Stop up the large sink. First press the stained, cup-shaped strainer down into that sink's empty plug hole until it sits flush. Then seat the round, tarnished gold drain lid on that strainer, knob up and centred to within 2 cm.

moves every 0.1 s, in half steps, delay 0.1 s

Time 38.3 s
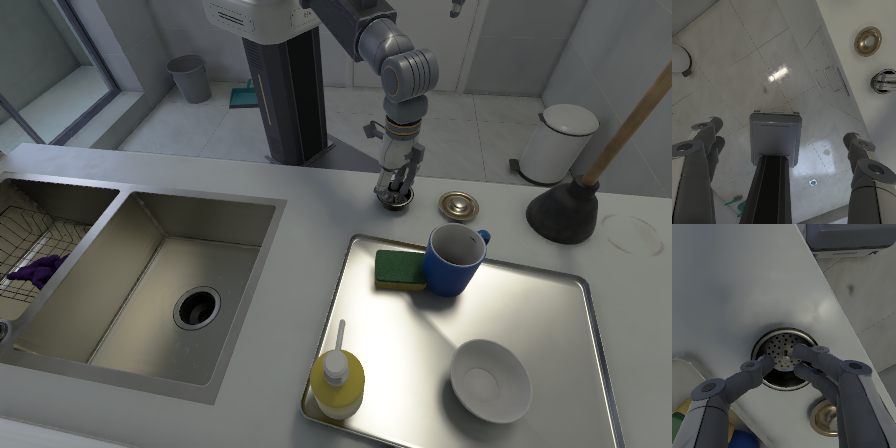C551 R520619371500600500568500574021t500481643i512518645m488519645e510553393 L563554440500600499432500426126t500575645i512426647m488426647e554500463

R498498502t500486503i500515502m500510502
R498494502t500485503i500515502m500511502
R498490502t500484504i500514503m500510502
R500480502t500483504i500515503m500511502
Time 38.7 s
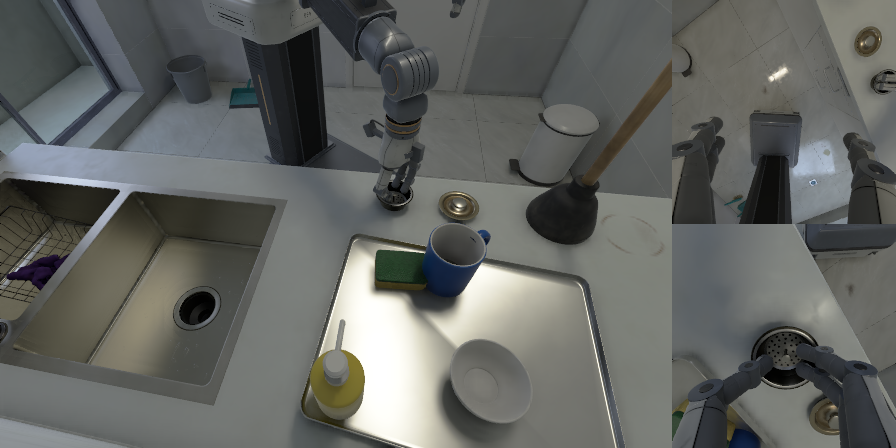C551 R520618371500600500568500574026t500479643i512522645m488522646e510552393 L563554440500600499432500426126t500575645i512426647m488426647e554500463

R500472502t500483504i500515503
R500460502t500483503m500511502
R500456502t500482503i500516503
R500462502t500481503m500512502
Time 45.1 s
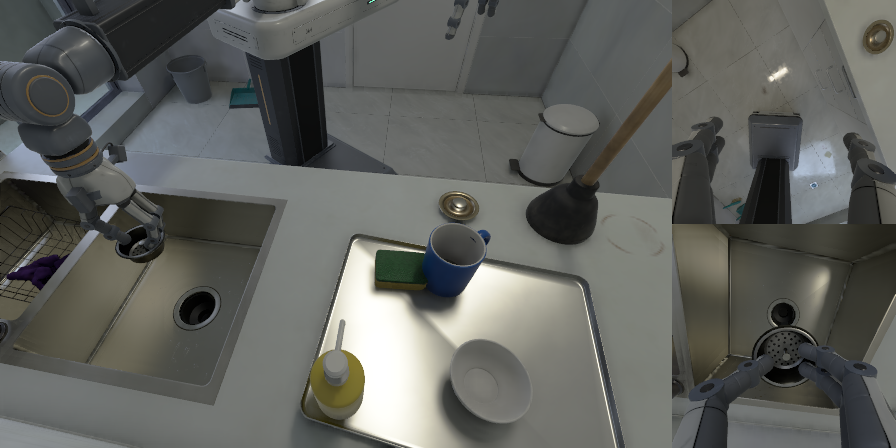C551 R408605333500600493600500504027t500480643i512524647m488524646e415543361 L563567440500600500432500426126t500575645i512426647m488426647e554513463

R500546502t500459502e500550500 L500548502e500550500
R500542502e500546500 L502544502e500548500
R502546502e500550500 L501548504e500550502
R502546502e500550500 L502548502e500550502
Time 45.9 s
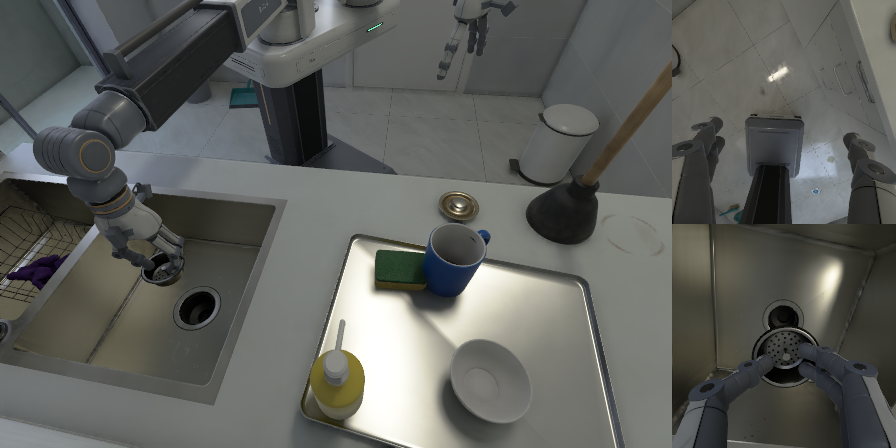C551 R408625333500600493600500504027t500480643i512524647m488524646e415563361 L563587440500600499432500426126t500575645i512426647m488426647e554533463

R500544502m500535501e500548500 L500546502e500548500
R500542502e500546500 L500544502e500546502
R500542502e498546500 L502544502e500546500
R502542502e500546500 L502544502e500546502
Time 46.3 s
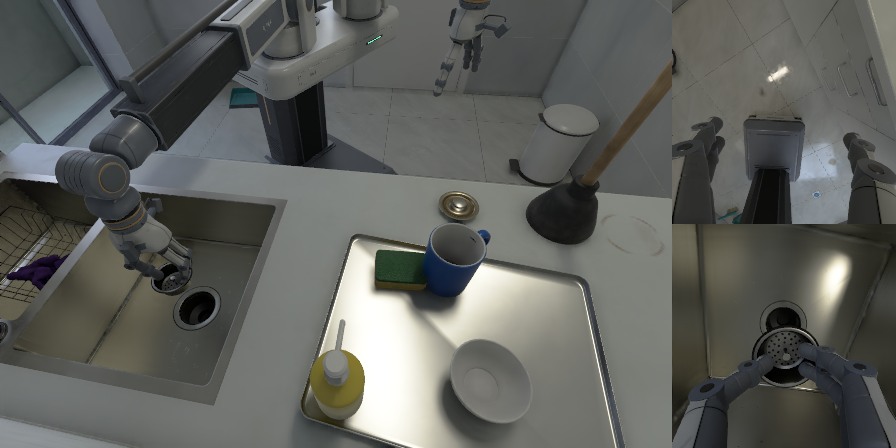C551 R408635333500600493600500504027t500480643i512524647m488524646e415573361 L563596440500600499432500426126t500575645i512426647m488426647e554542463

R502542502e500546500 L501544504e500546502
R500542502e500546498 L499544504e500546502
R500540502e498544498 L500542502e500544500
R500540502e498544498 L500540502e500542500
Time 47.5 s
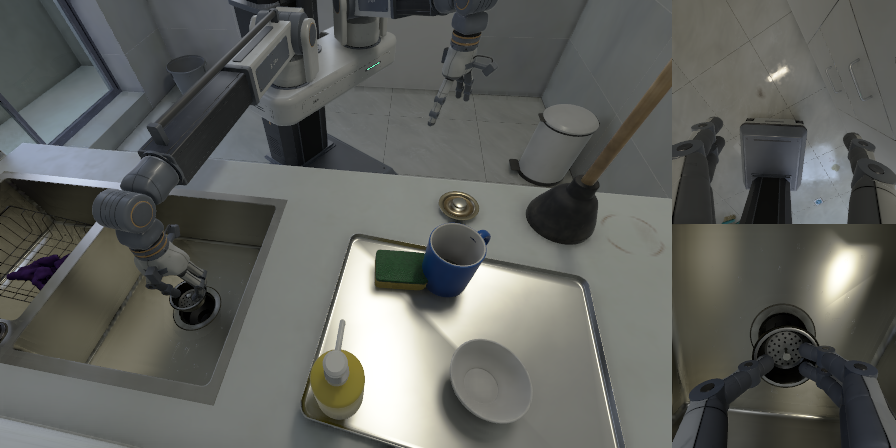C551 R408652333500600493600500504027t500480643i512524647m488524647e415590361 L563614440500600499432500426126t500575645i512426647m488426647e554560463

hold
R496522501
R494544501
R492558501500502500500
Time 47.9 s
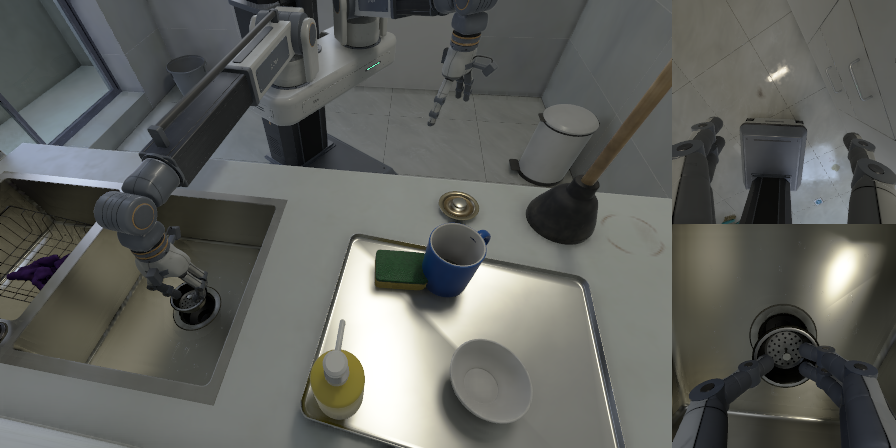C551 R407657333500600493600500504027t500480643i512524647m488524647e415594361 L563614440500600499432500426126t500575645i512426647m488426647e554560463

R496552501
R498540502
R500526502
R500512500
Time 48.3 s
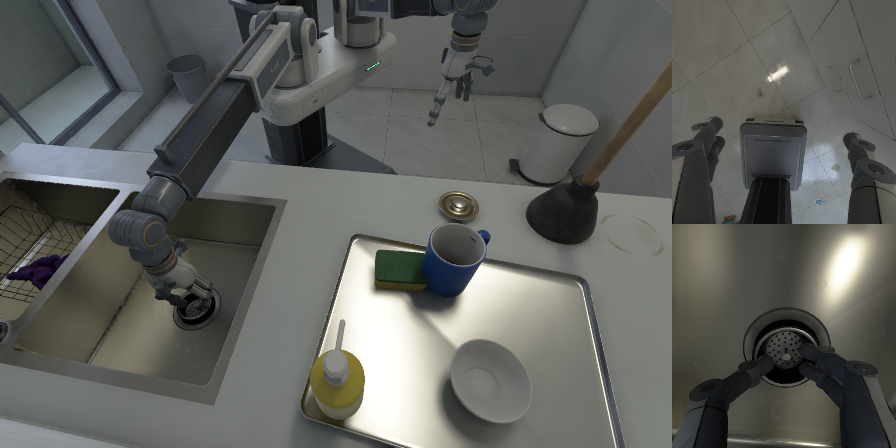C551 R407666333500600493600500504027t500480643i512524647m488524647e414602361 L563614440500600499432500426126t500575645i512426647m488426647e554560463

R500504500
Rm500536501
R500498502
hold
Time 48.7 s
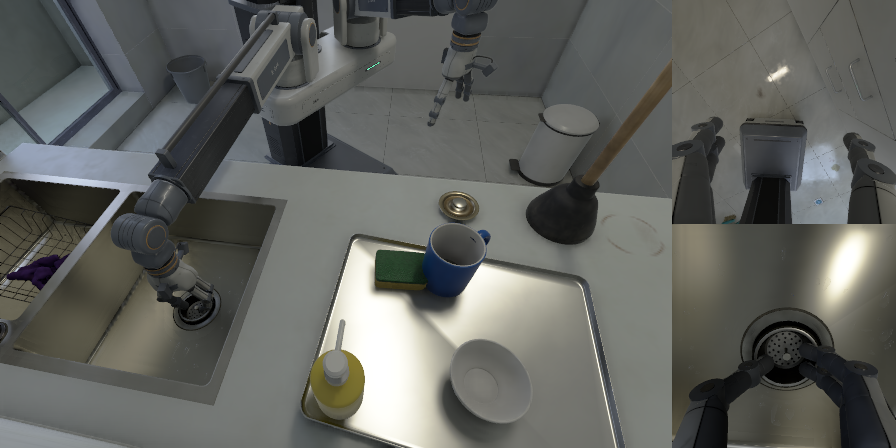C551 R406667333500600493600500504027t500481643i512524647m488524647e414603361 L563614440500600499432500426126t500575645i512426647m488426647e554560463

hold
hold
R502498502
R502500502
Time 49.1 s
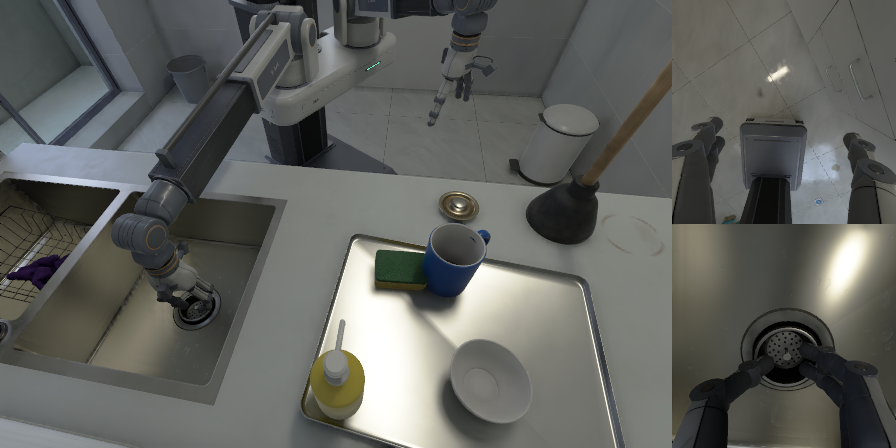C551 R406667333500600493600500504027t500481643i512524647m488524647e414603361 L563614440500600500432500426126t500575645i512426647m488426647e554560463

R502506502
R500512502i500539499m500535501
R500514502
R500516502
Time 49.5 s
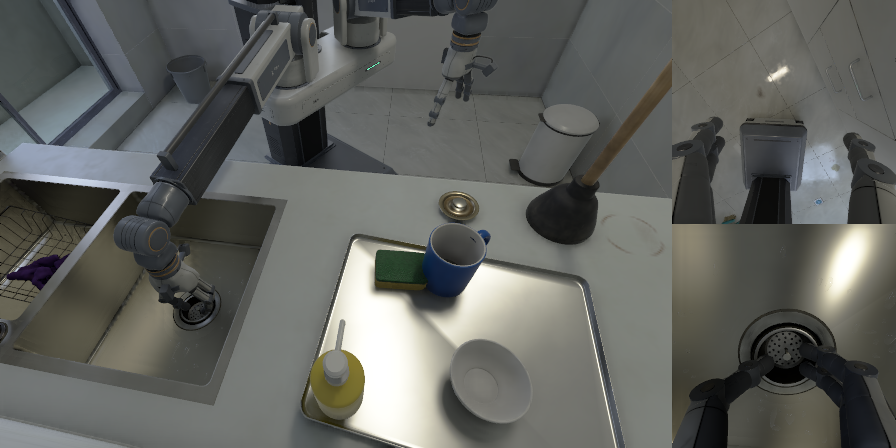C551 R406669333500600493600500504027t500481643i512524647m488524647e414605361 L563614440500600499432500426126t500575645i512426647m488426647e554560463

R502516502
R502518502
R500524502
R500528502
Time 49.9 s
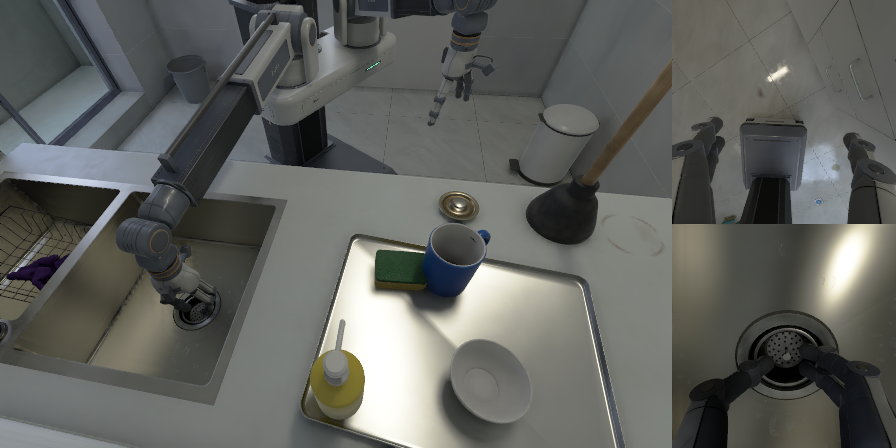C551 R407670333501600493600499503027t500480643i512524645m488524647e414606361 L563614440500600499432500426126t500575645i512426647m488426647e554560463

R500528502i500539501
Ri500539502
Ri500538502
Ri500537502m500535500
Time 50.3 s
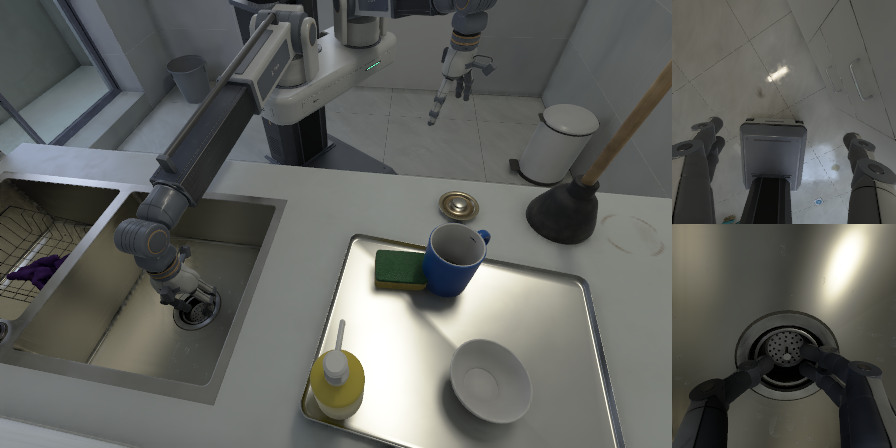C551 R407671333502600493600498504027t500480643i512525645m488524647e413607361 L563614441500600499432500426126t500575645i512426647m488426647e554560463

hold
Rt500491505i500505504m500504502
R502526502t500498503i500495502m500497500
R502524502t500500502i500493502m500495500
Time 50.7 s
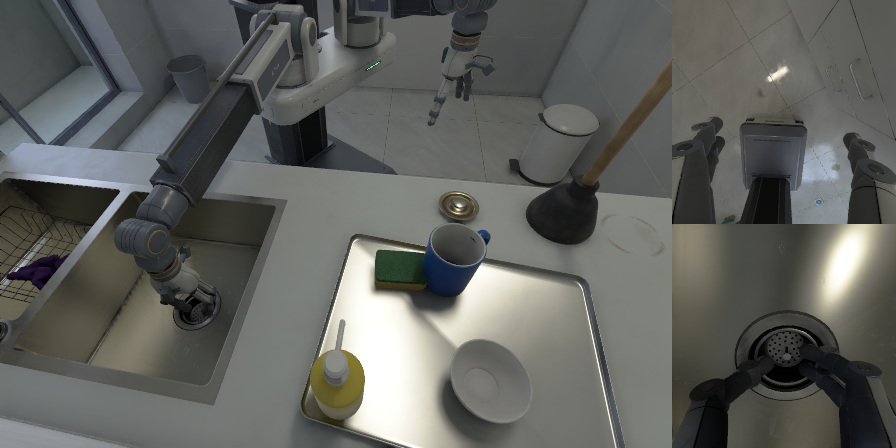C551 R407671333502600493600499503025t500481645i512523645m488523647e413607361 L563614441500600499432500426126t500575645i512426647m488426647e554560463

R500522502t500501501i500498501m500494499
R500506502t500503499i500500501m500497499
R500492502t500512496i500494498m500491497
R502474502t500516493i500489496m500487495
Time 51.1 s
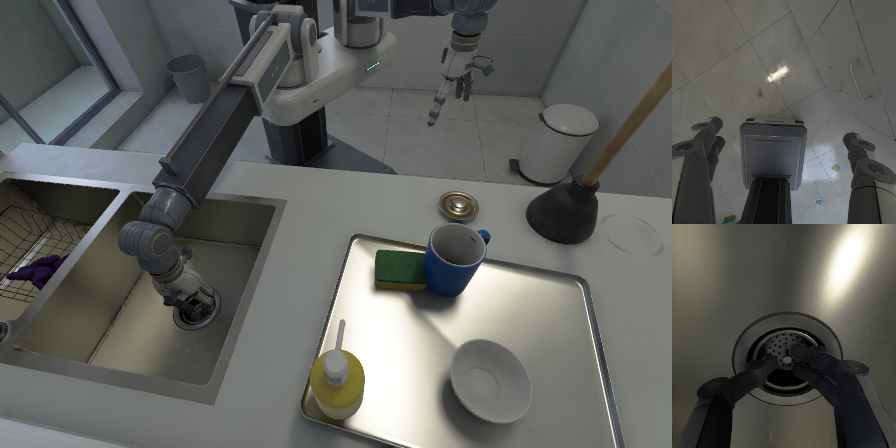C551 R406672333501600493600500503012t500487644i512515645m488515645e414607361 L563614440500600499432500426126t500575645i512426647m488426647e554560463

R502450500t500495502i500502501m500502501
R500446500
R500468502
hold
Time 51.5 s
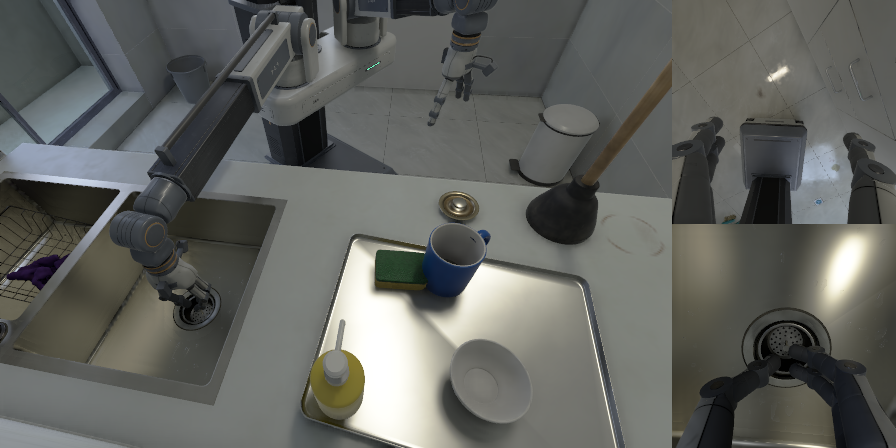C551 R407664333500600493600500504015t500484645i512516646m488516646e414601361 L563614440500600499432500426126t500575645i512426647m488426647e554560463

hold
hold
R508470503t500494500i500507500m500506500
R515442506
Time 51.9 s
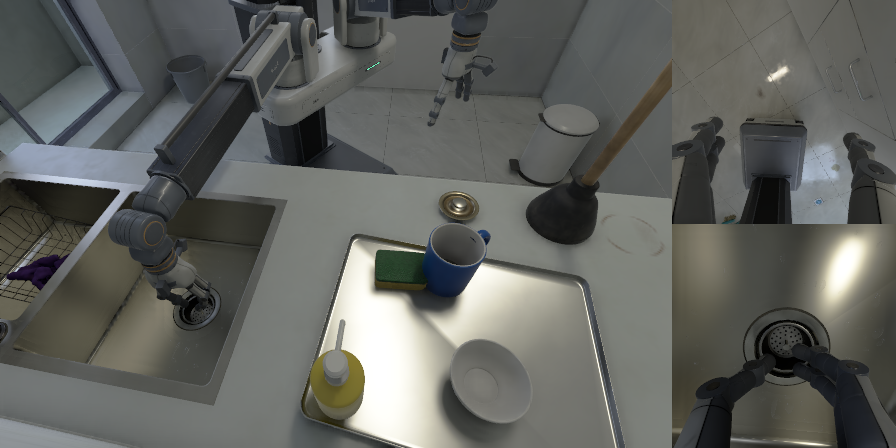C551 R407663333500600493600500503020t500481646i512518646m488518646e414600361 L563614440500600500432500426126t500575645i512426647m488426647e554560463

R525410507
R531396508t500497500
R535384509
R537384511
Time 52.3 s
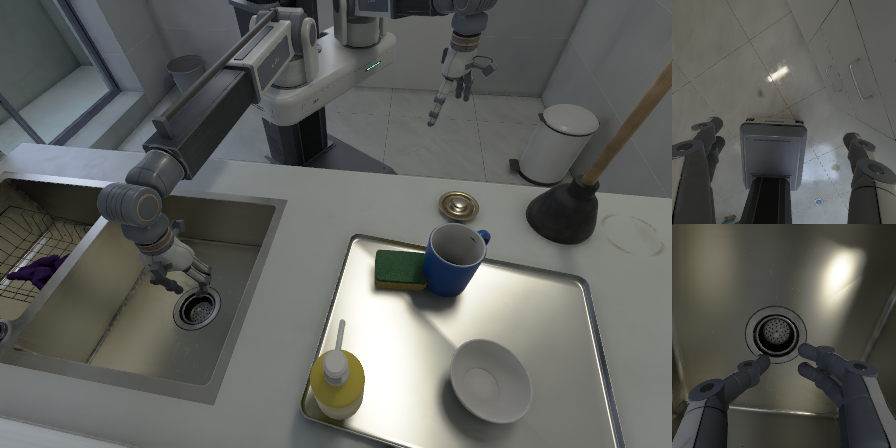C551 R413644335500600493600500504030t500476646i512523646m488523646e420583363 L563614440500600500432500426126t500575645i512426647m488426647e554560463

R545386512
R555392514
R568402517
R582414519
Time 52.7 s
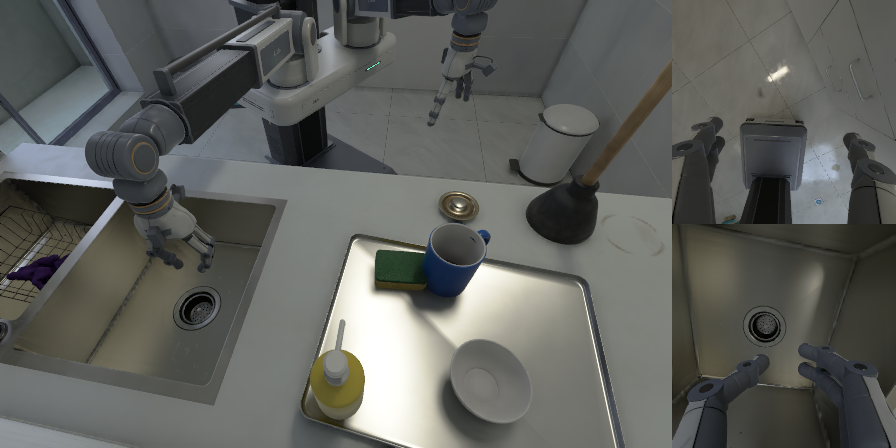C551 R423623337500600493600500503031t500475646i512523646m488523646e429565366 L563614440500600500432500426126t500575645i512426647m488426647e554560463

R596430523
R604446524
R611464527
R616476526
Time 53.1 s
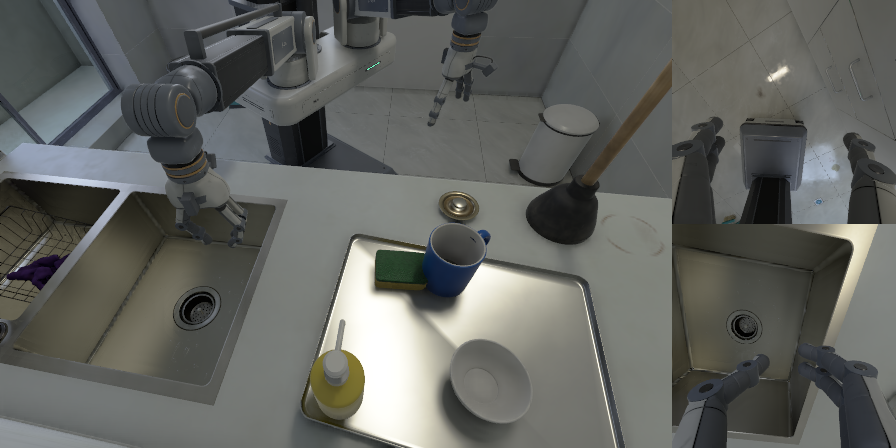C551 R443612341500600493600501503031t500475646i512523646m488523646e446556370 L563614440500600500432500426126t500575645i512426647m488426647e554560463

R617486528
R617488528
R617488528
R620488526
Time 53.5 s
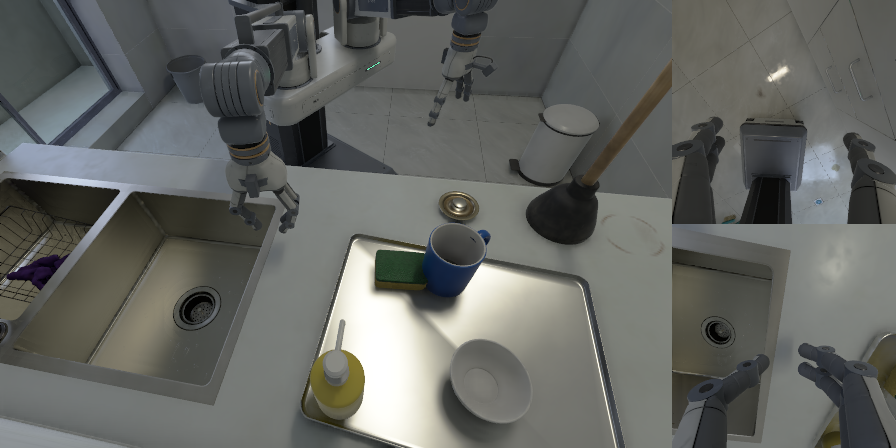C551 R467610346499600493600501503031t500475646i512523646m488523646e466555375 L563614440500600500432500426126t500575645i512426647m488426647e554560463

R617488528
R617488528
R617490528
R617490528
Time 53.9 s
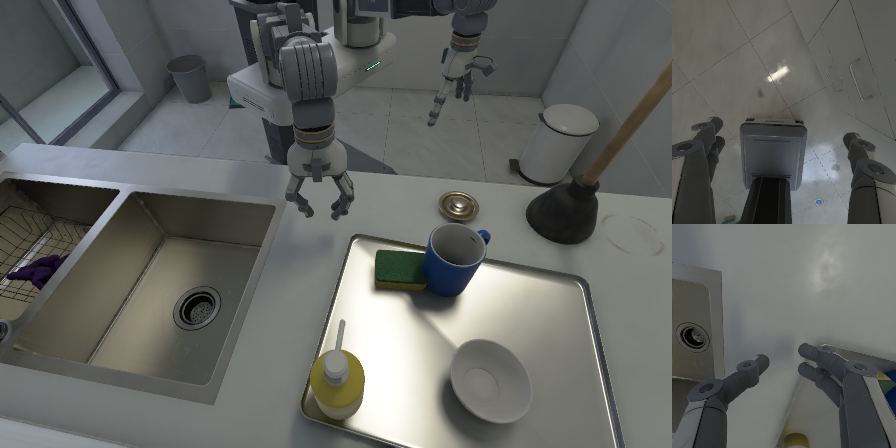C551 R490608351499600493600501503031t500475646i512523646m488523646e486553379 L563614440500600500432500426126t500575645i512426647m488426647e554560463

R617488528500498498500
R617488528
R617488528
R615488528
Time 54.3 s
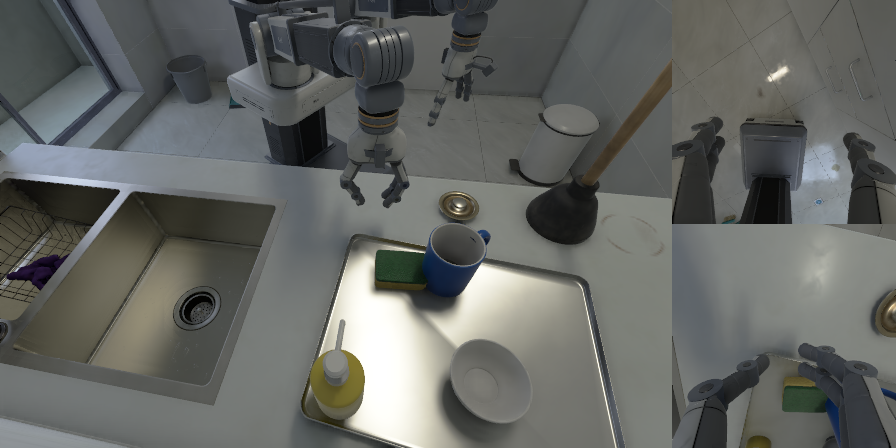C551 R514606357500600493600501504031t500475646i512524646m488523646e505552383 L563614440500600500432500426126t500575645i512426647m488426647e554560463

R615488528
R617488528
R617490528
R616492526
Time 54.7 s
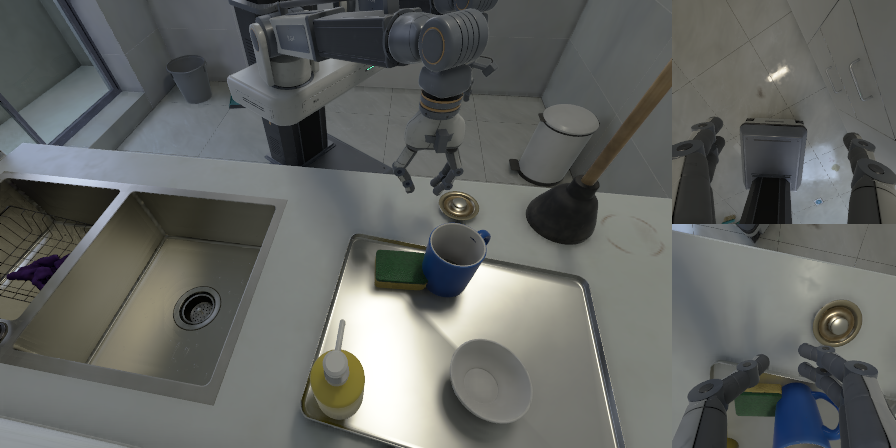C551 R537605362500600493600501504031t500475646i512524646m488523646e526550387 L563614440500600499432500426126t500575645i512426647m488426647e554560463

R602502524
R582514519
R551522513
R523520507
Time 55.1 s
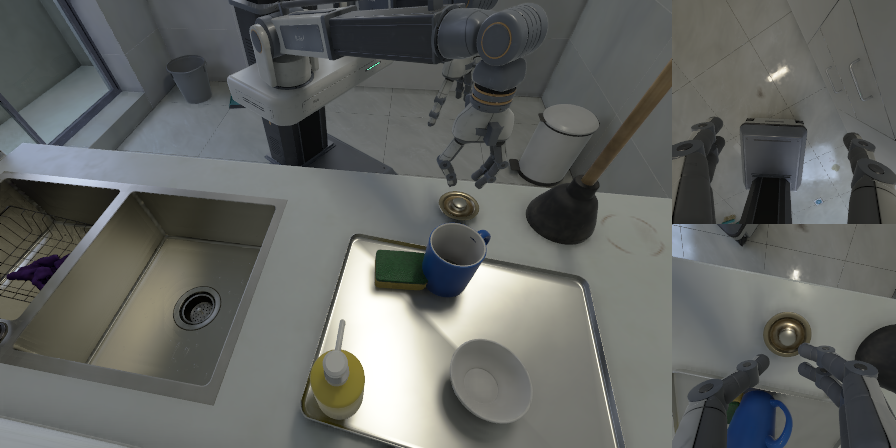C551 R555607365500600493600501504031t500475646i512524646m488523646e541552389 L563614440500600499432500426126t500575645i512426647m488426647e554560463

R506512503
R502506502
R502502502
R500500502
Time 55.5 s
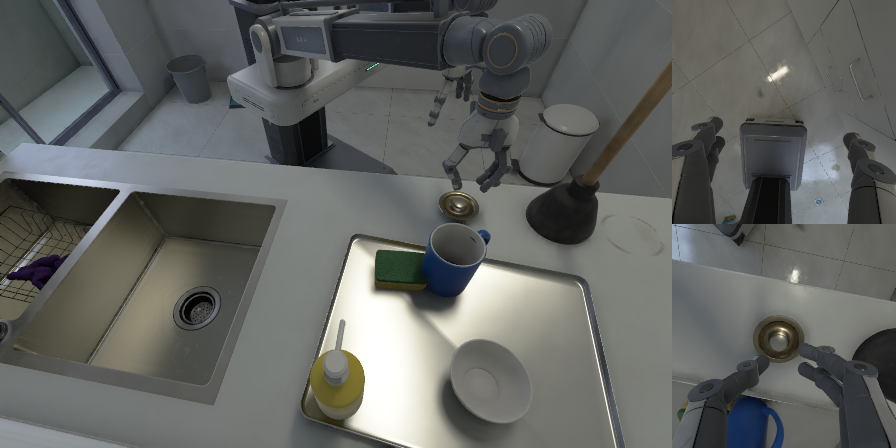C551 R556609365500600493600500504031t500475646i512524646m488523646e541554390 L563614440500600499432500426126t500575645i512426647m488426647e554560463

hold
hold
hold
hold
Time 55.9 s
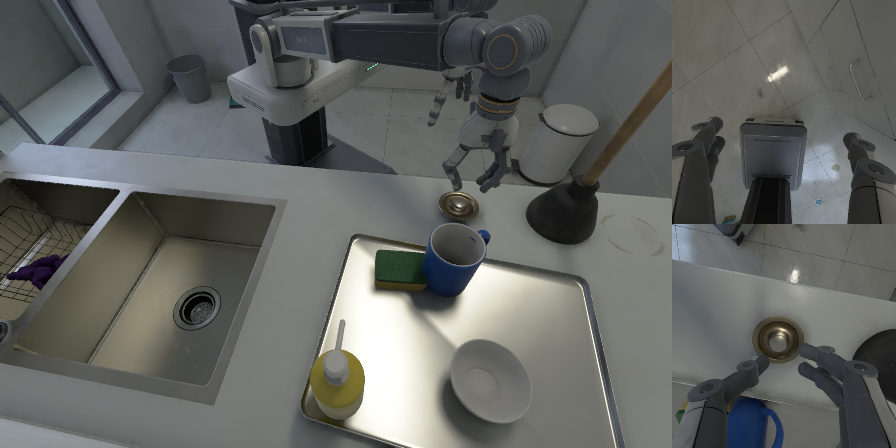C551 R556610365500600493600500504031t500475646i512524646m488523646e541554390 L563614440500600499432500426126t500575645i512426647m488426647e554560463

hold
R498498502
hold
hold
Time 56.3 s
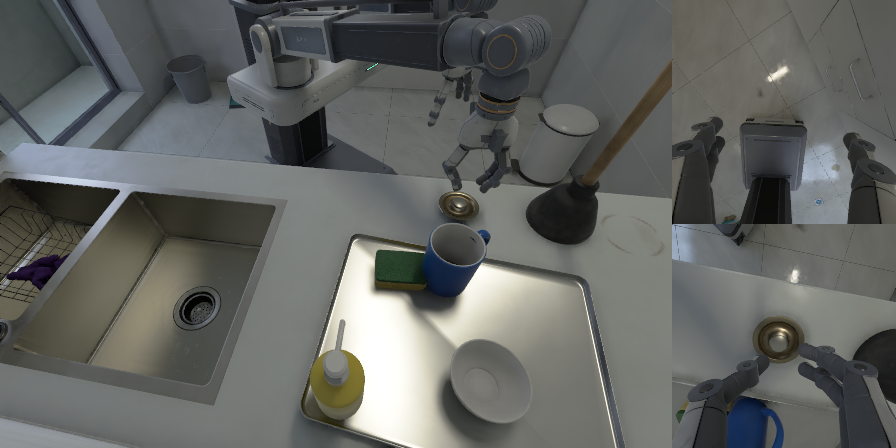C551 R555610365500600493600500504031t500475646i512524646m488523646e541554390 L563614440500600499432500426126t500575645i512426647m488426647e554560463

R498496502
hold
hold
R492518499
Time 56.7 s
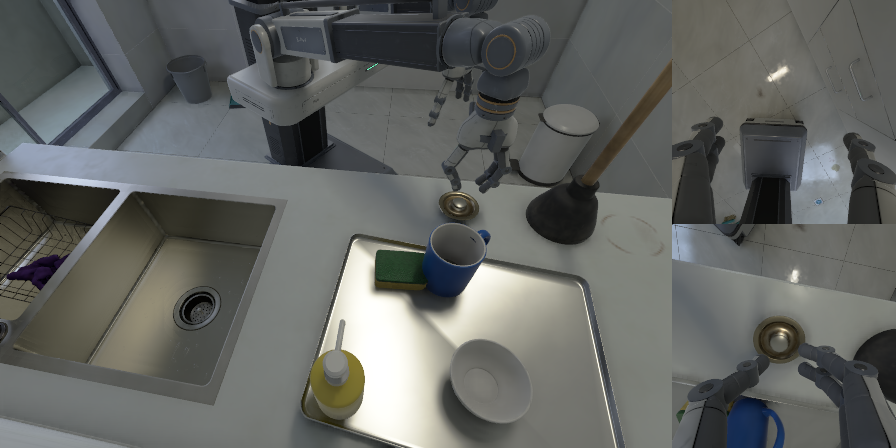C551 R555610365500600493600500504031t500475646i512524646m488523646e541554390 L563614440500600499432500426126t500575645i512426647m488426647e554560463

R484538498
R484550498
R492546501
R498536502
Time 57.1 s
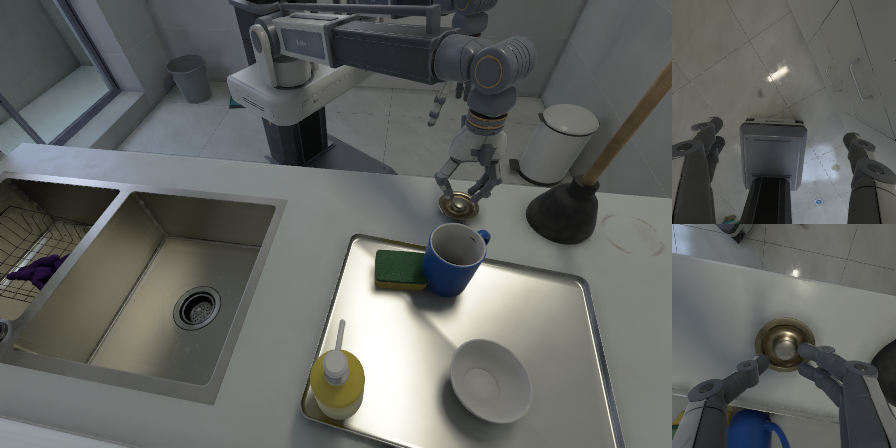C551 R553619365500600493600500504031t500475646i512524646m488523646e539562389 L563614440500600499432500426126t500575645i512426647m488426647e554560463

R500524502
R500512502
R500506502
R500504502i500500501
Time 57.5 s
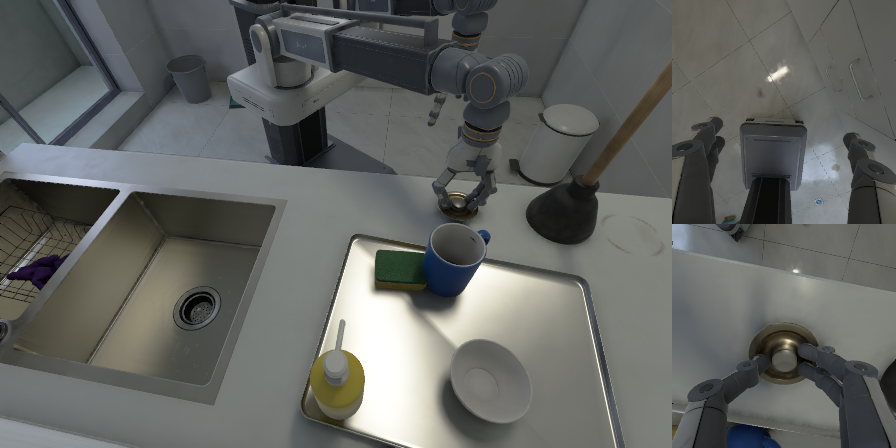C551 R553622365500600493600500504031t500475645i512523646m488523646e539565390 L563614440500600499432500426126t500575645i512426647m488426647e554560463

hold
R500506502
hold
Rt500501500
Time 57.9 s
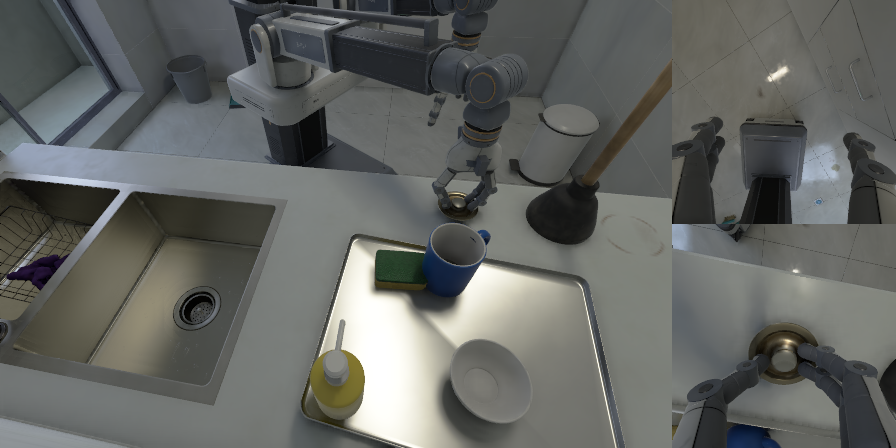C551 R553622365501600493600500504031t500475645i512523646m488523646e539565390 L563614440500600499432500426126t500575645i512426647m488426647e554560463

hold
hold
Rt500505500i500496501m500496500
hold
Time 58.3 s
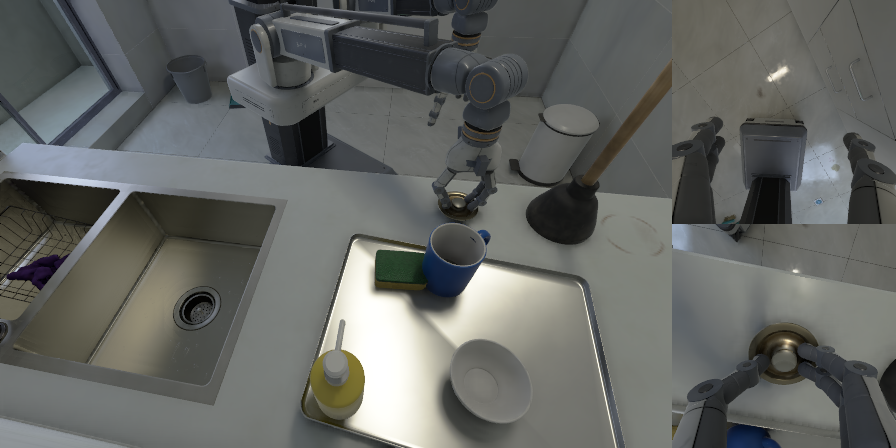C551 R553622365501600493600500504030t500476645i512523646m488522646e539565389 L563614440500600499432500426126t500575645i512426647m488426647e554560463

hold
Rt500499500i500496500m500496500
Rt500499500i500495500m500496500
Rm500496500
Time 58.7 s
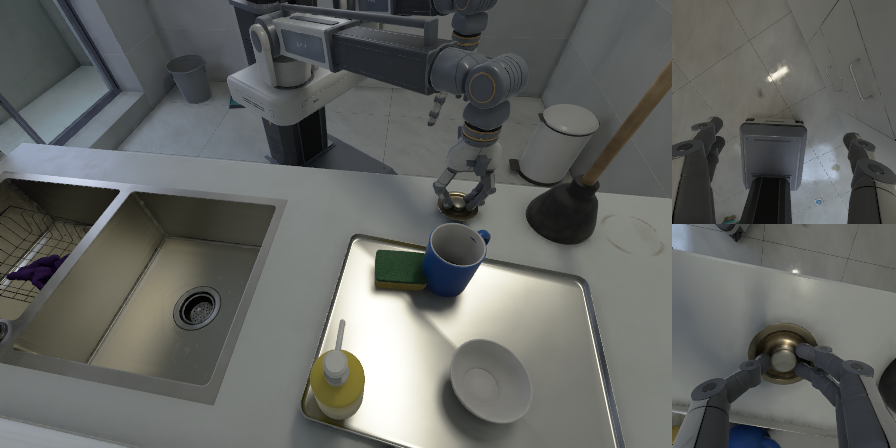C551 R553622365501600493600500504024t500478645i512520646m488518646e539565389 L563614440500600499432500426126t500575645i512426647m488426647e554560463

Rm500496500
Ri500496500m500496500
Rm500501500
Ri500499501m500501500
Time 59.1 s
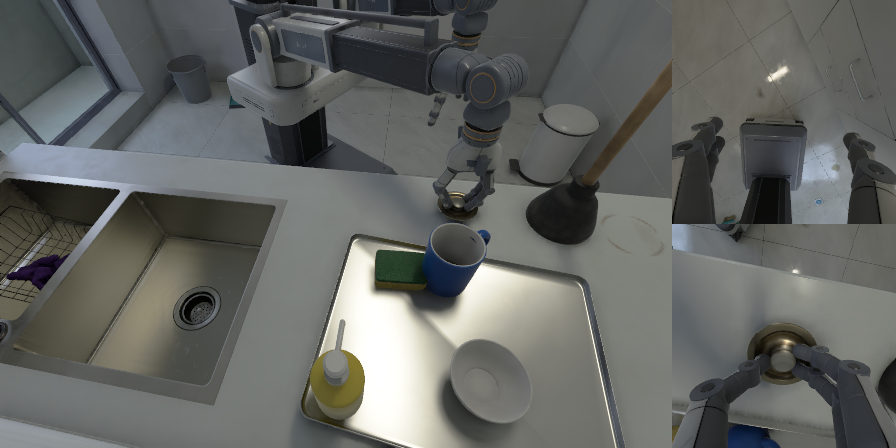C551 R553622365500600493600500504022t500477645i512517646m488515647e539565390 L563614440500600499432500426126t500575645i512426647m488426647e554560463

Rt500505499i500499500m500497499
Rt500510497i500495499m500492498
Rt500514495i500492497m500489496
Rm500491497
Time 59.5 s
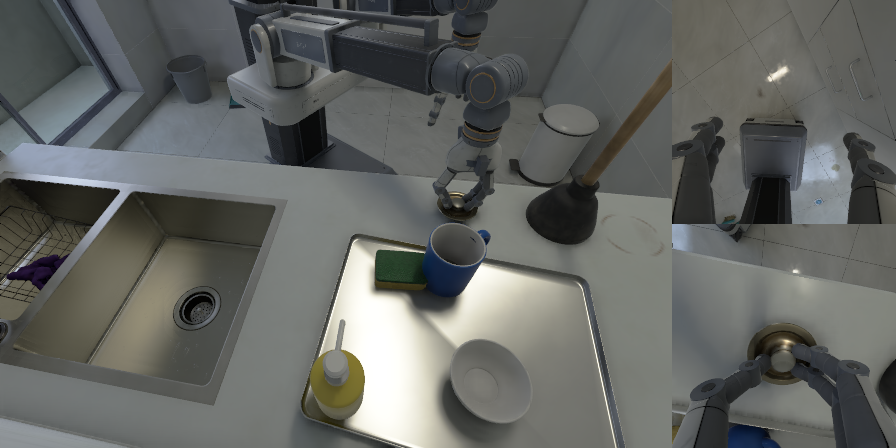C551 R553622365500600493600500504020t500479645i512516646m488514646e539565389 L563614440500600499432500426126t500575645i512426647m488426647e554560463

R494492499i500492498m500491497
R484468498t500512496i500492498
R461448493
R433438489
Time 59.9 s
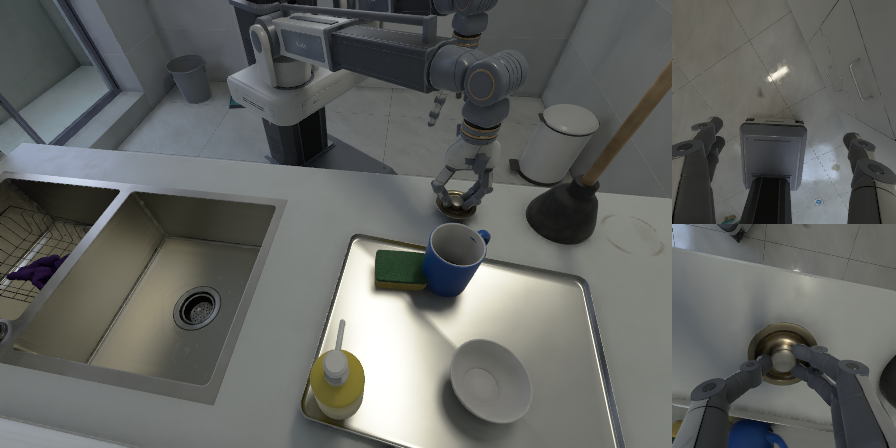C551 R550617364500600493600500504019t500480645i512516646m488514646e536561389 L563614440500600499432500426126t500575645i512426647m488426647e554560463

R408450481
R394470477
R386488476
R384498476
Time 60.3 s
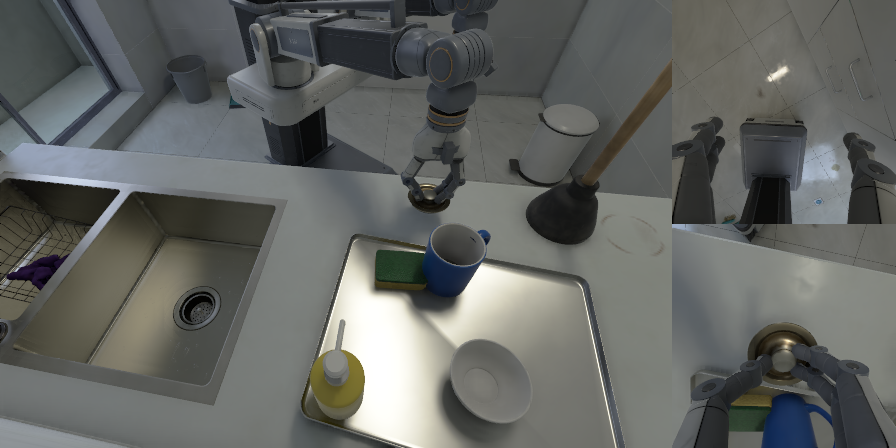C551 R530611360501600493600500504019t500480645i512517646m488514646e519556386 L563614440500600499432500426126t500575645i512426647m488426647e554560463

R384498476
R384498476
R384496476
R384496476
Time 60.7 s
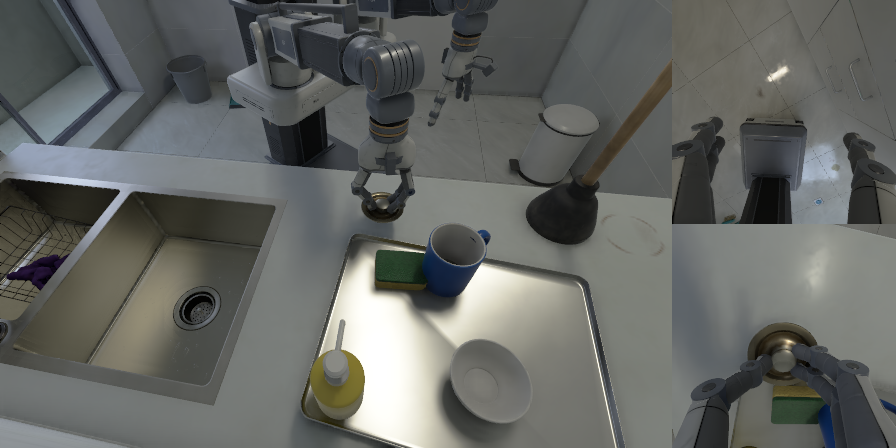C551 R507611355501600493600500504019t500480645i512517646m488514646e499556382 L563614440500600499432500426126t500575645i512426647m488426647e554560463

R384496476
R384496476
R384496476
R384496476
